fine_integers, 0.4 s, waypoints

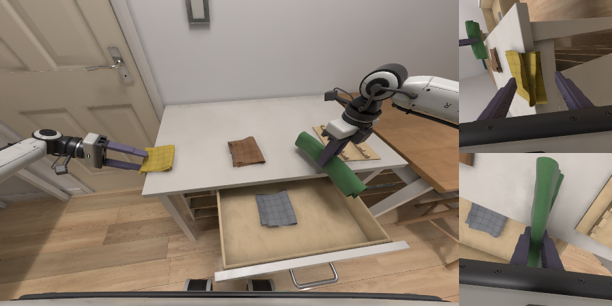R 470 -316 863, 0 0 -100, 40 -92 0, 19. L 517 338 802, 11 -86 -50, -6 50 -86, 80. Base. Head 0 48. Camera 149 0 1260, 67 0 -74, 0 -100 0
46956,-31632,86252,-30748,-6406,47,1938,51699,33767,80171,-1695,26633,-15277,8016,0,0,0,24,8392

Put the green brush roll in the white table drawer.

40624,-31626,86074,-28430,-13360,106,953,51685,33773,80170,-1695,26632,-15271,8016,3,-19,-5,29,8390
